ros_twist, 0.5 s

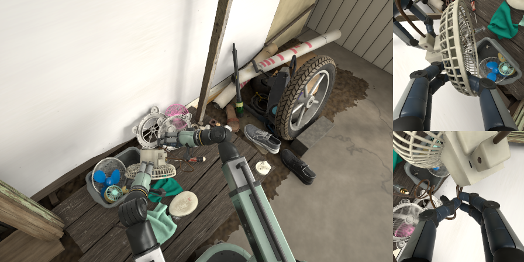R 666 -225 495, 69 50 -52, 29 47 84, 0, tips 0 -4 145, 12 9 147, -12 8 146. L 611 -91 511, 58 -52 -62, -24 62 -75, 0, tips 0 -4 139, 12 -22 149, -12 -14 145. Camera 250 83 1340, 36 -43 -82, -68 -72 8

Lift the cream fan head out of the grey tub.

right_twist: {linear: {x: 0.007, y: 0.003, z: -0.005}, angular: {x: 0.00, y: 0.00, z: 0.00}}
right_gripper: {position: 0.000}
right_thumb: {thumb_x: 0.000, thumb_y: 0.000, thumb_z: 0.000}
right_index: {index_x: 0.000, index_y: 0.000, index_z: 0.000}
right_middle: {middle_x: 0.000, middle_y: 0.000, middle_z: 0.000}
left_twist: {linear: {x: 0.000, y: 0.000, z: 0.000}, angular: {x: 0.00, y: 0.00, z: 0.00}}
left_gripper: {position: 0.000}
left_thumb: {thumb_x: 0.000, thumb_y: 0.000, thumb_z: 0.000}
left_index: {index_x: 0.000, index_y: 0.000, index_z: 0.000}
left_middle: {middle_x: 0.000, middle_y: 0.000, middle_z: 0.000}
